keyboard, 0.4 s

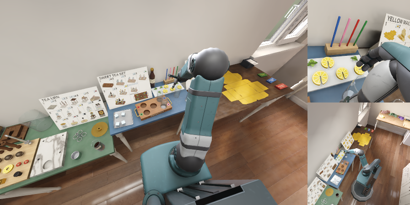R 181 613 666, -24 96 11, 44 0 90, 74, tips 15 2 125, 21 91 126, 4 91 126. Base. Head -13 53. Camera 798, 0 80 61, 100 0 0

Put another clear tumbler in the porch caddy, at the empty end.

> d39 f29 w16 e3
